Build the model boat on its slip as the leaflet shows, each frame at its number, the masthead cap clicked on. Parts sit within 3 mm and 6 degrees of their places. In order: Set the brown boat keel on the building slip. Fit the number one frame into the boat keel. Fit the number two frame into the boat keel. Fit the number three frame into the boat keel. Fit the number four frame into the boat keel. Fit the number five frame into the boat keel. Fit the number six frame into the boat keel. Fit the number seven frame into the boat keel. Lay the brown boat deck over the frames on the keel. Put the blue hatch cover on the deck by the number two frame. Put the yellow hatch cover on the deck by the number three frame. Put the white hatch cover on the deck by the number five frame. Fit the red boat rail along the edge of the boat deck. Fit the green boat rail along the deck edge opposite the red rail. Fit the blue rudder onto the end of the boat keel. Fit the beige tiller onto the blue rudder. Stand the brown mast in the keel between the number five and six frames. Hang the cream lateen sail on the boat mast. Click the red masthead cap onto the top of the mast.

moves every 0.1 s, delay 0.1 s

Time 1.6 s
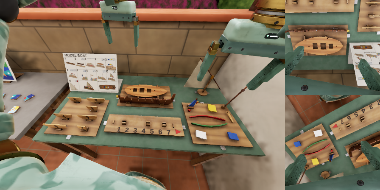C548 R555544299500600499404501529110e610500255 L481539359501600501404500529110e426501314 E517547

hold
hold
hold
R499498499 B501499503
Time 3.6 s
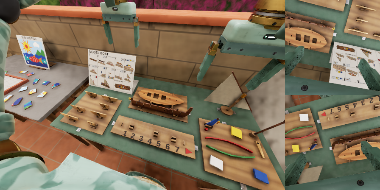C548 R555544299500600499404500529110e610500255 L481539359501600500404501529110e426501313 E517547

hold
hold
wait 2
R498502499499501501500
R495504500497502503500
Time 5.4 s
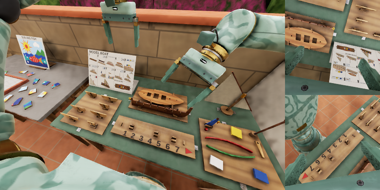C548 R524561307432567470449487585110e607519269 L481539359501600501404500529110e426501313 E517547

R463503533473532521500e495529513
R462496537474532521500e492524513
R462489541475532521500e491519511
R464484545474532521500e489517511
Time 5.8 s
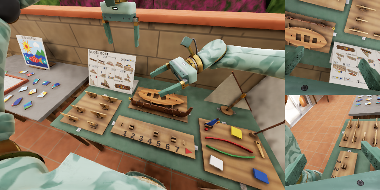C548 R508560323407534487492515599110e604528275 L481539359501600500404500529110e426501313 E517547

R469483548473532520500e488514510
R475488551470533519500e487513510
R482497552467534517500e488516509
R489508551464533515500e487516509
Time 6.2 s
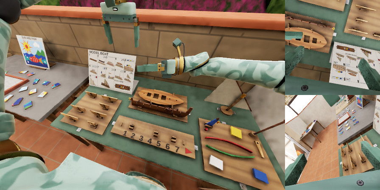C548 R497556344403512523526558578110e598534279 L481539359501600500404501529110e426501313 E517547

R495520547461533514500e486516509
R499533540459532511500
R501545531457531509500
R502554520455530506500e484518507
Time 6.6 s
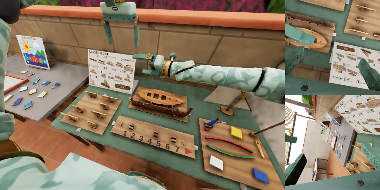C548 R496569361420521556536592517110e591540283 L481539359501600501404500529110e426501313 E517547

R502561507455528503500
R501564492455525500500e482514507
R501564480456523498500e482514506
R501559470457520496500e483512505
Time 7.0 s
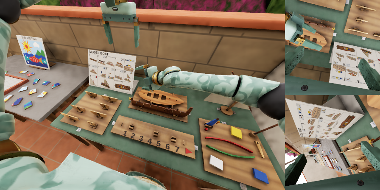C548 R497595359441559556527579446110e584546286 L481539359501600500404501529110e426501313 E517547

R503550464460518494500e483509505
R508539464464517492500e485505504
R516527472470517490500e487501503
R523516482475518489500e489498503
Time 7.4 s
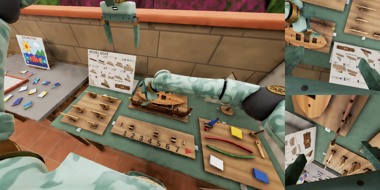C548 R500613346460587530513538408110e579549287 L481539359501600500404501529110e426501313 E517547

R528506491480518488500e490496503
R532499497484517488500e492494503
R532495500487516488500e494493502
R530493500489515489500e494494502
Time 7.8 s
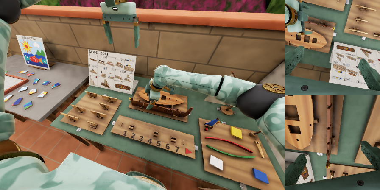C548 R513614343481597514493513401110e576547288 L481539359501600500404501529110e426501313 E517547

R527491500491513491500e495494502
R524491500492511492500e496494501
R520492499493509493500e495495502
R515493499495507494500e496496501
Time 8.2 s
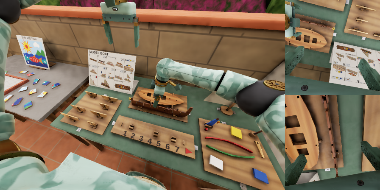C548 R523611343494600504478502403110e574545289 L481539359501600500404501529110e426501313 E517547

R512493499497506495500e498497501
R508495499498504497500
R505497499498503498500
hold
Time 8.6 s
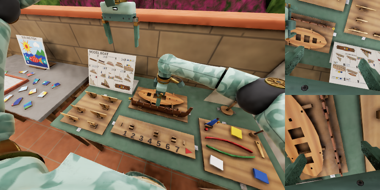C548 R527608343499600500471500404110e573544289 L481539359501600500404501529110e426501313 E517547

hold
hold
R499504501500499500460 L490500497500504500460
R498510502500499500460 L480501494500508500460
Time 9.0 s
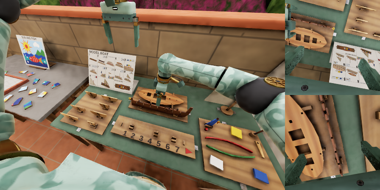C548 R527608343500600500471500404108e573544289 L480539359501600500405500530110e426501313 E517547

R497518502500499500460 L474503492500511500460
R498525501500499499460 L473506492500512500500
R499530500500499499465 L474508492500512500500
R500530500 L475510493499511500500
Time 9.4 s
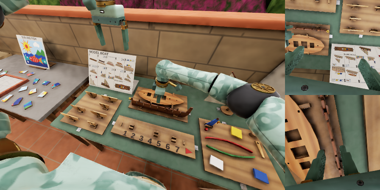C548 R526619344501600499472499404018e569551289 L468541356501600501412501547084e413505311 E517547

R500524500 L476513493499511500460
R500518499 L477516493500512501460
R500509499 L478519493500513501472
L479521494499512500500
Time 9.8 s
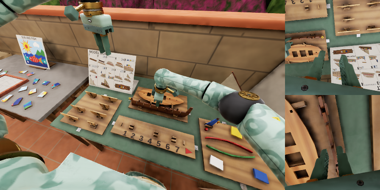C548 R526627344501600499473499404018e568556288 L459548353501600501421500562016e403511309 E517547

R500500500 L481523494499512500500
L481526494500513500500
L483528495500514500500
L484530495500515500500
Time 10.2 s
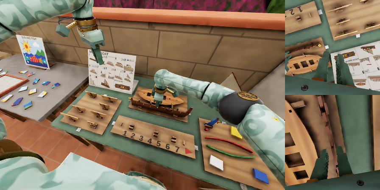C548 R526627344501600499473499404018e568556288 L451559351501600501434500575016e395520306 E517547

L486532495500515500500
L487535496500515500500
L488537496500516500500
L489539496500517500500
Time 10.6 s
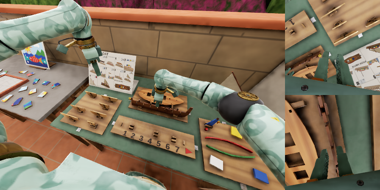C548 R526627344501600499473500404018e568556288 L445574350501600500453500588016e389529304 E517547

L491541496500518500500
L492543497500518500500
L493543498500518500500
L494543498500518500500
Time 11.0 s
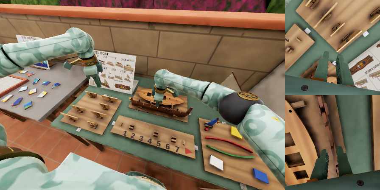C548 R526627344501600499473500404018e568556288 L441592349501600500478500598016e386538301 E517547

L495543498501518500500
L496543498501518500500
L497543498500518500500
L498542499500518500500
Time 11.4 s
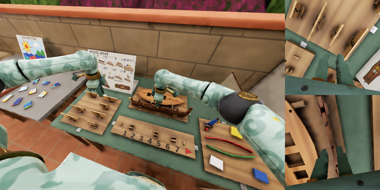C548 R526627344501600499473500404018e568556288 L440611349500600500504500600016e386545301 E517547

L498540499501517500500
L499535499501514500500
L500527499500510500500
L500518499500507500500
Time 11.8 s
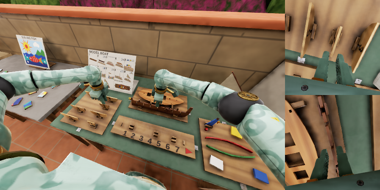C548 R526627344501600499473500404018e568556288 L439626348500600500525500597016e387551302 E517547

L500509500
hold
hold
hold
hold
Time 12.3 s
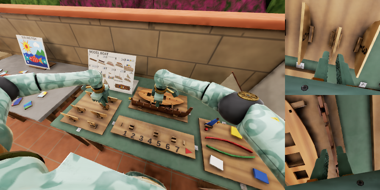C548 R526627344501600499473499404018e568556288 L439628348500600500528500596016e388552302 E517547

hold
L500499499
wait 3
R500508499
R500518499
R500525499
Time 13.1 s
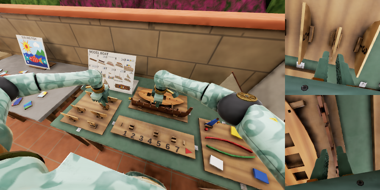C548 R526630344501600499473499404018e567557288 L439628349500600500528500596016e388552302 E517547

R500524500
R500518500
R500510500
hold
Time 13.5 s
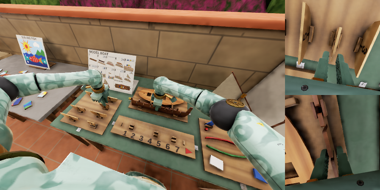C548 R526639344501600499473499404018e564563287 L439628348500600500528500596016e388552302 E517547

hold
hold
R500500500501500500482
hold
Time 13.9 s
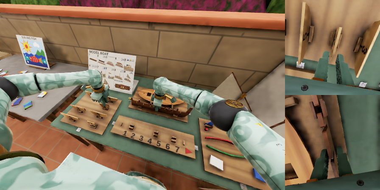C548 R526639344501600500473500404006e564563287 L439628348500600500528500596016e388552302 E517547

hold
hold
R501498500
R501490499
R500480499
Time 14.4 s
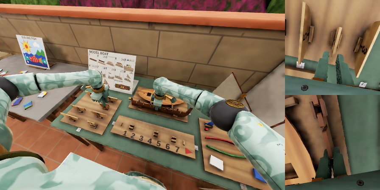C548 R526638344500600500472500404006e565562287 L439628348500600500528500596016e388552302 E517547

R499476497
R498478494499499500500
R498482490
R496485486e512487501
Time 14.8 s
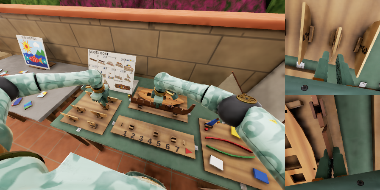C548 R525629342501600500473500404006e570557287 L439628348500600500528500596016e388552302 E517547

R494488481
R493491475
R491495468
R489497462
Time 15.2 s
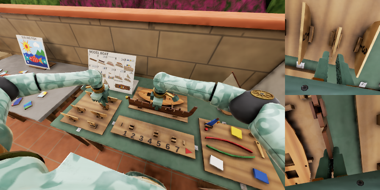C548 R522625331501600500473500404006e576553287 L439628348500600500528500596016e388552302 E517547

R488499456
R487500453
R487501456
R489503461
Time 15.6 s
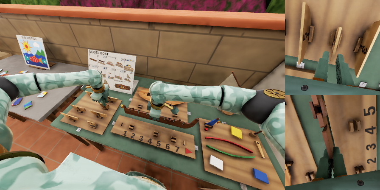C548 R518625315501600500473500404006e580552286 L439628349500600500528500596016e387552302 E517547

R491505469
R493507477
R496509486
R498510493
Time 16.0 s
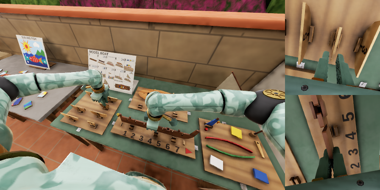C548 R514628303501600499473500404006e581552286 L439628348500600500528500596016e388552302 E517547

R499507498
hold
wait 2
R500500500
R500501500500501500500
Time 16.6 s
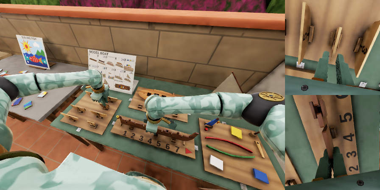C548 R514630303501600499473499404006e580554286 L439628348500600500528500596016e388552302 E517547

R500502499
R500504499
R500505500
R500505500
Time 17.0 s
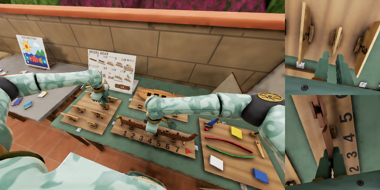C548 R514631303501600499472499404006e580555286 L439628348500600500528500596016e388552302 E517547

R500505499
R500506500
R500505500
R500505500
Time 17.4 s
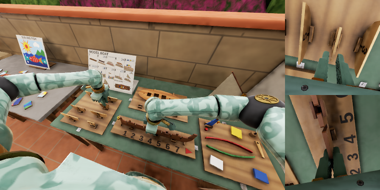C548 R514634303501600499472499404006e580557285 L439628348500600500528500596016e387552302 E517547

R500505500
R500505500
R500505500
R500504500
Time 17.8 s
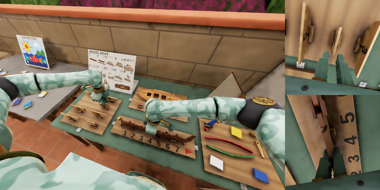C548 R514636303501600499472499404006e579558285 L439628349500600500528500596016e388552302 E517547

R500502500
hold
hold
R500499500
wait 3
R500500500500500500512 L501508500
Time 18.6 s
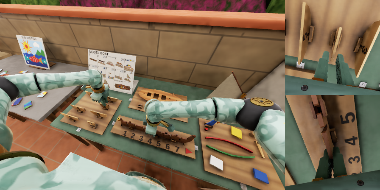C548 R514637303501600499472499404006e579559285 L439628348500600500528500596016e388552302 E517547

R500498500 L501517501
R500488499 L501524501
R501477499 L500523500501500499500
R501471499 L500517499
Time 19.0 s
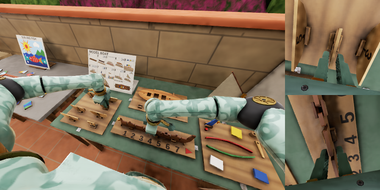C548 R514632303501600499472499404018e580555285 L440637349501600500528500596016e390556303 E517547

R502469499500500500537 L500509499501500500484
R506471499 L500504500
R509474499 L500499500
R513476500 L500489499
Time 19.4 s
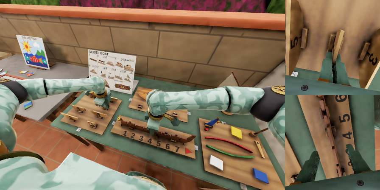C548 R516620303500600499472500404055e583547286 L440639349501600501528499596004e390557303 E517547

R518478500 L500477499
R523480499 L500468499500501500500
R526483498 L501466499499504500500
R530485499 L501468499499510500500
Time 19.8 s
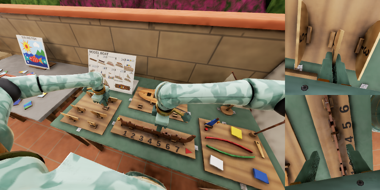C548 R525612303500600500472500404055e592540283 L440628349501600501530499595004e387552302 E517547

R535487499 L502470498500516500500
R539488499 L505473494500518500500
R542490498 L509475491500518500500
R547493498 L513480488500518500500
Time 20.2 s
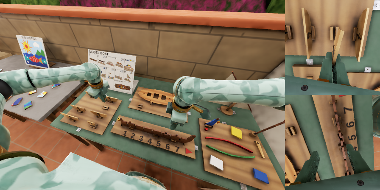C548 R541607302500600499472499404055e606537274 L442616347501600501553498585004e386548301 E517547

R552495499 L515485485499518500500
R554496498 L518490482500518500500
R554497498 L520493479500518500500
R554499498 L521497478500519500500
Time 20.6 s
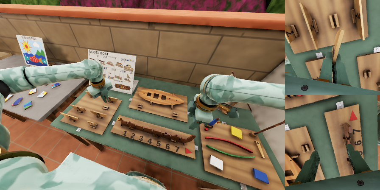C548 R563605301500600499472499404055e620537260 L449611339501600501573498568004e386548301 E517547

R555500499 L521499478499519500500
R555500499 L521500478499519500500e508499508
R552500498500499499500 L521499479500519500500
R546500498 L520499479500519500500
